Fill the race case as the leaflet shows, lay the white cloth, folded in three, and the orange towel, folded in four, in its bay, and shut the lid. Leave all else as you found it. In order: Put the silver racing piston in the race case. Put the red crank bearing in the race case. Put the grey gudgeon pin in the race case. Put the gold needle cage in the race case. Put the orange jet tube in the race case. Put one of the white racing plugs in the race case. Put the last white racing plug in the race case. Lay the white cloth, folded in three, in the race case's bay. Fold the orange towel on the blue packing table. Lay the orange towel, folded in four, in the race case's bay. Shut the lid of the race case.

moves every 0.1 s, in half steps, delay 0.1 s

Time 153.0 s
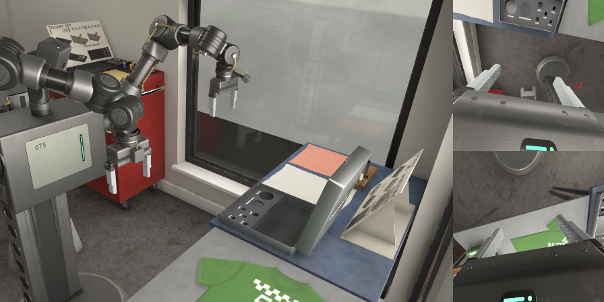C527 R444650482500600500560500580110e374567473 L506633588500600500440500420110e450570617

hold
R500496500 L500496500
R500486500e500486500 L500486500e500486500
R500472500e500470500 L498470499e499470502
R498456499e500456500 L498456499e500456500
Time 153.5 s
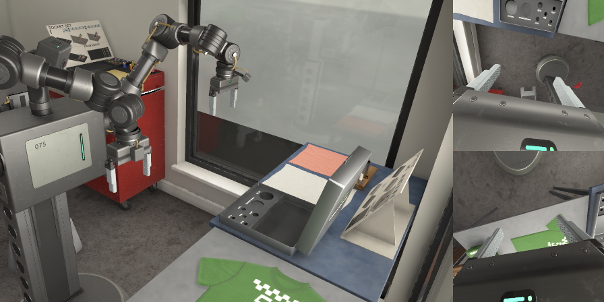C527 R444647482500600500560500580110e374564474 L506630588500600500440500420110e450567617

R498448499e497454501 L497446501e498452495
R500444500e496452503 L500444500e497450492
R500450500e499454502 L500450500e497452496
R500454500e500454500 L500456500e500454500
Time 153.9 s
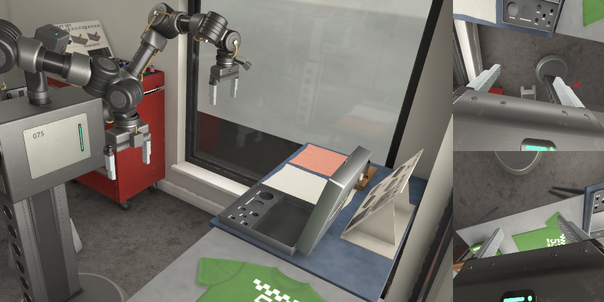C527 R444637482500600500560500580110e373554474 L506619588500600500440500420110e449557616

R500454500e500456500 L500454500e500456500
R499454502e500456500 L500454500e501456498
R498456499e500456500 L500456500e500456500
R498458499e500456500 L498458499e500458500
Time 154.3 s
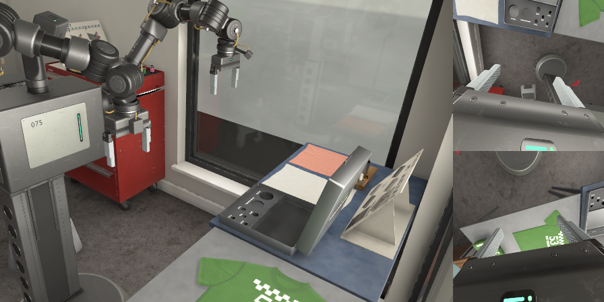C527 R444628482500600500560500580110e373545474 L506610588500600500440500420110e450548616

R500458500e500456500 L500458500e499456502
R500458500e500456500 L500458500e500456500
R500460500e501456498 L500458500e501458503
R498466499e505458496 L498466499e504462509
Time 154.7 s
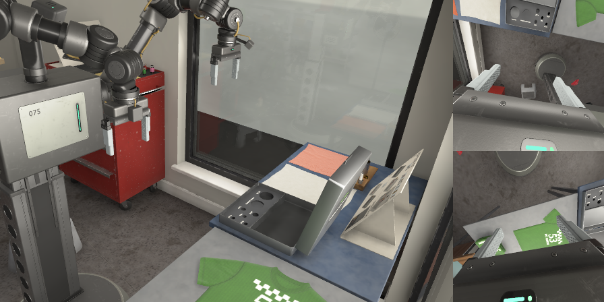C527 R444619482500600500560500580110e373536474 L506601588500600500440500420110e450539616

R498480499e505472496 L498480499e505474512
hold
hold
hold
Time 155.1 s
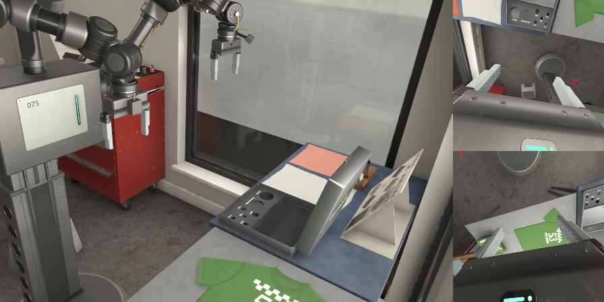C527 R444617482500600500560500580110e374533473 L506599588500600500440500420110e450536618

L500498500
hold
hold
B500500497
B500500492
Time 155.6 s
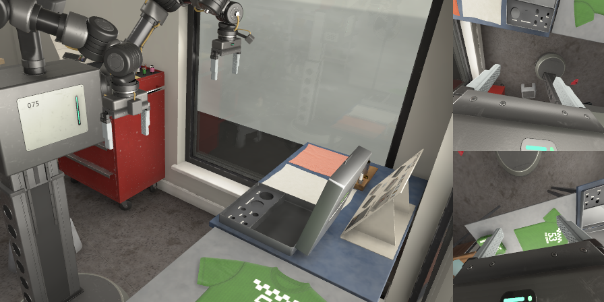C527 R444616482500600500560500580110e374533473 L506599588500600500440500420110e450536617

B500500485
B500500479
L500498496 B500500473
B500500467
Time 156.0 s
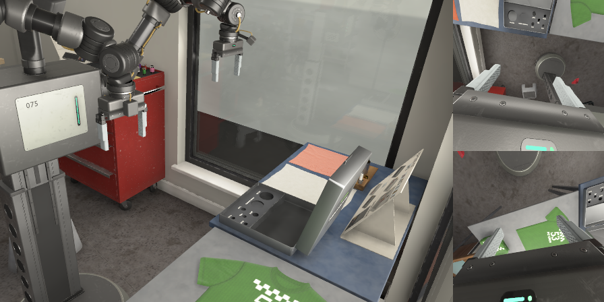C527 R440616478500600500564500577110e369533472 L508599580500600500436500423110e454536611

B500500462
R498500499 L498500499 B500500456
B500500451
B500500447
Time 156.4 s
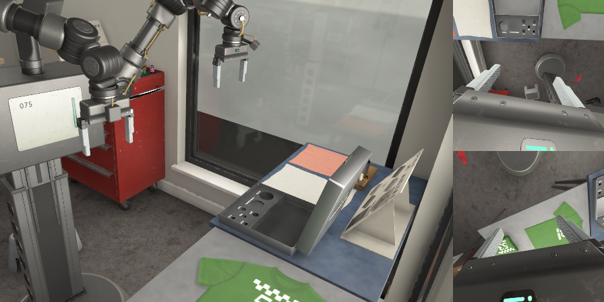C527 R431617467500600500573500568110e359533470 L511599561500600500427500432110e462536597

L499498497 B500500442
B500500437
B500500433
B500500430
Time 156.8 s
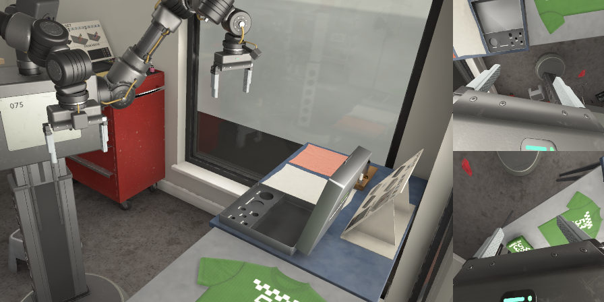C527 R415617454500600500584500554110e345533470 L511599531500600500416500446110e469536575

R498500499 L496500498 B500500426
B500500424
B500500420
L498498499 B500500419
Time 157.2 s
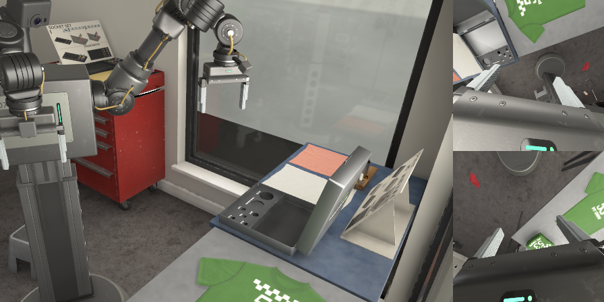C527 R393617442500600500594500534110e327533473 L503599496500600500406500466110e472536548

R497498501 B500500415
B500500416
B500500414
B500500414
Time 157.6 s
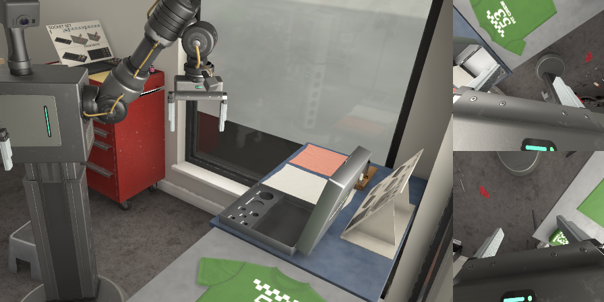C527 R365616434500600500600500509110e309533481 L485599459500600500400500491110e468536517

B500500414
B500500414
B500500415
B500500416
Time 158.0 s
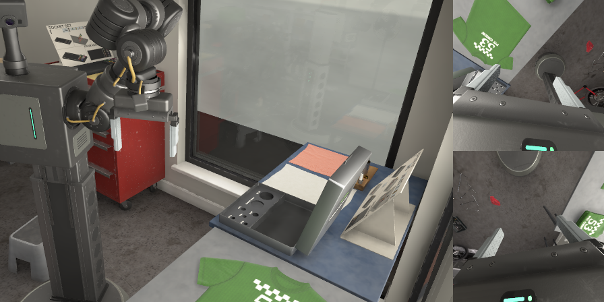C527 R335616434500600500599500484110e293533494 L458599427500600500401500517110e456536487

B500500417
B500500419
B500500422
B500500427
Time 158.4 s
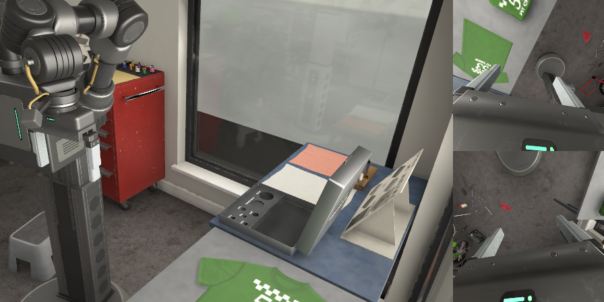C527 R308616442500600500592500460110e282533509 L425599405500600500408500540110e438536464

B500500428
B500500432
B500500436
R500500500 B500500442
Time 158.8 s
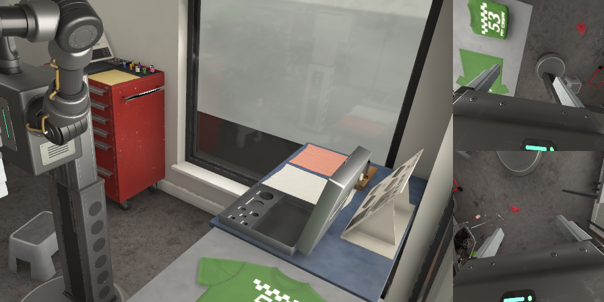C527 R286616453500600500581500442110e275533524 L393599392500600500419500559110e419536447

B500500445
L504500502 B500500451
B500500455
B500500460
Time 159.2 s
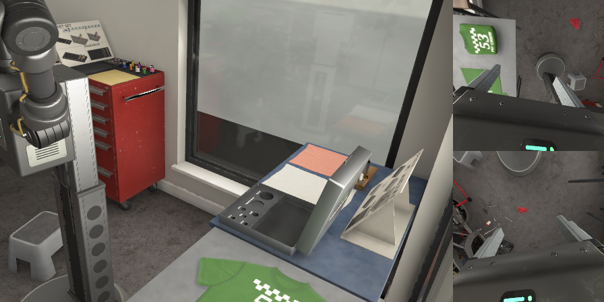C527 R272617464500600500571500429110e273533536 L368599388500600500429500571110e403536438

B500500466
B500500472
R503500499 B500500478
L503498499 B500500484
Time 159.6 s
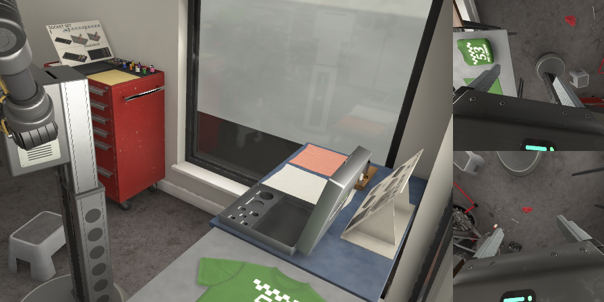C527 R264617472500600500564500423110e272533543 L352599387500600500436500577110e393536434

L504498500 B500500491
B500500496
B497500499
B492500500
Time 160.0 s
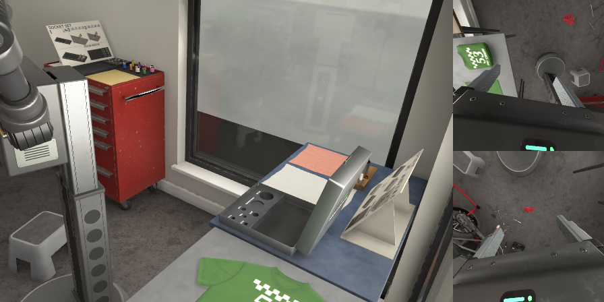C527 R263617474500600500562500421110e272533544 L349599387500600500438500579110e392536434

R502498501 B485500501
B479500501
B473500500
B467500500
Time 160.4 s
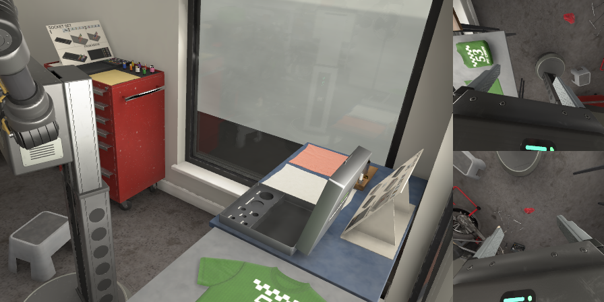C527 R268617478500600500562500421110e279533549 L354599391500600500438500579110e399536439

B461500500
B456500500
B452500500
B448500500
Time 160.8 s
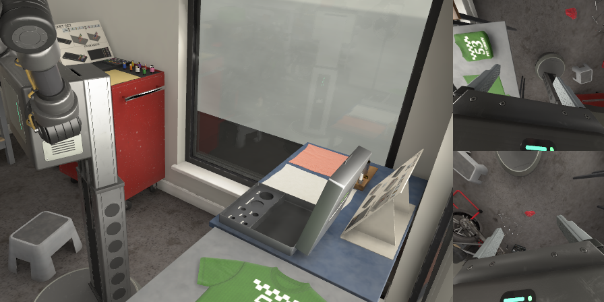C527 R282617489500600500562500421110e293533561 L368599402500600500438500579110e413536450

B443500501
B439500501
B435500500
B433500500
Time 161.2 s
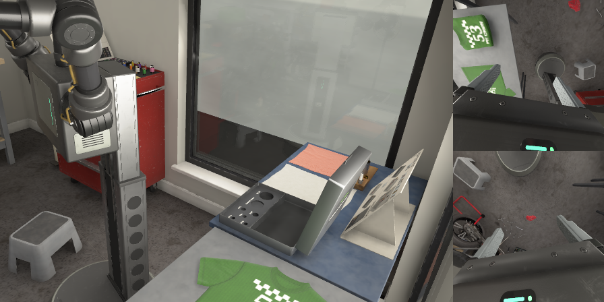C527 R302617504500600500562500421110e314533577 L388599417500600500438500579110e434536466

B429500500
B429500500
B427500500
B427500501
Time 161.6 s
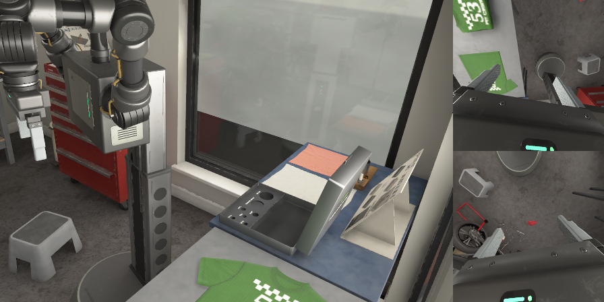C527 R326616524500600500562500421110e338533596 L412599436500600500438500579110e458536485

B425500501
B427500500
B426500500
B427500500
